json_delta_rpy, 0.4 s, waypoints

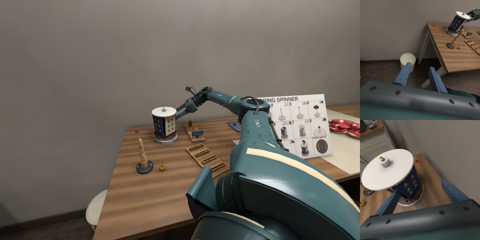R 477 -630 992, 69 43 -58, 53 -85 0, 104. L 468 144 1050, 40 -72 -56, -87 -49 1, 45. Base. Head -56 26. Camera 81 -76 1286, 50 -74 -45, -83 -56 0

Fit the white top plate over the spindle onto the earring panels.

{"right": {"position": {"x": 22.3, "y": -13.6, "z": -0.9}, "rotation": {"roll": -0.3, "pitch": 0.3, "yaw": -0.7}, "grip": 0.95}, "left": {"position": {"x": 0.1, "y": 0.0, "z": 0.0}, "rotation": {"roll": 0.7, "pitch": -0.3, "yaw": -0.5}}, "base": {"forward": 0.2, "left": 0.3, "turn_left": 0.0}}
